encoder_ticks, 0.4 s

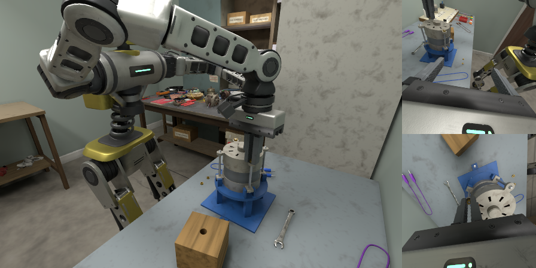R joints 116 18 -128 78 -58 70 155, 519 -118 188, 0 0 -100, -94 34 0, 9. L joints 80 72 -97 100 -22 69 -99, 374 194 198, -18 -92 -35, -98 19 0, 110. Torso joints 417. Base. Camera 592 -540 426, -41 83 -39, 90 43 -2
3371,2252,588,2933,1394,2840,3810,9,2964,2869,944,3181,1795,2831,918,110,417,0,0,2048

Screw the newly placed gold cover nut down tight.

3373,2249,586,2934,1398,2836,3839,0,2964,2869,944,3180,1795,2831,917,110,417,0,0,2048
